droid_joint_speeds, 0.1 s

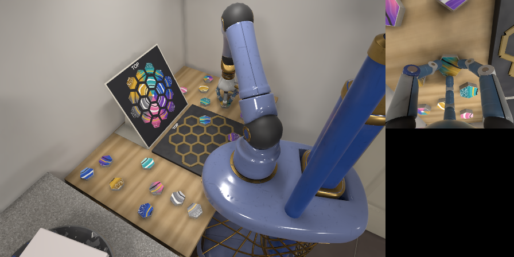R joints 63 45 -15 104 20 33 -118, 184 -442 27, 0 1 -100, 88 47 0, 36, tips 0 -26 147, 23 13 147, -23 13 148. Torso joints 580. Base. Camera 168 542 892, 12 -66 -74, -99 -17 -1

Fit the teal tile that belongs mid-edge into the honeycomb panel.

[0.00, -0.01, -0.01, 0.00, -0.01, 0.02, 0.01, 0.86, 0.000, 0.015, -0.006, -0.016, -0.007, -0.010, 0.016, -0.014, -0.006, 0.000, 0.000, 0.000, 0.00]
